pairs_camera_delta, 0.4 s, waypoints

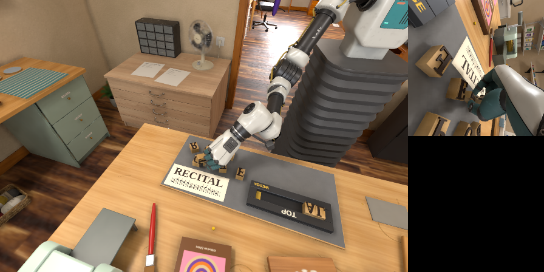R 18 91 656, -55 39 74, -43 63 -65, 4, tips 16 33 123, 16 59 123, 7 45 63, -10 43 56, -22 42 51. Base. Camera 559, 2 -71 -70

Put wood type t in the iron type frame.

position x=+0 y=-3 z=-3 rotation rx=-0.4 ry=+0.5 rz=+0.6 grip=-4 thumb thumb_x=+1 thumb_y=+12 thumb_z=-3 index index_x=+1 index_y=-11 index_z=-3 middle middle_x=+0 middle_y=-2 middle_z=+1 ring ring_x=+0 ring_y=+0 ring_z=+0 little little_x=+0 little_y=+0 little_z=+0 | base forward=+0 left=+1 turn_left=+0.0
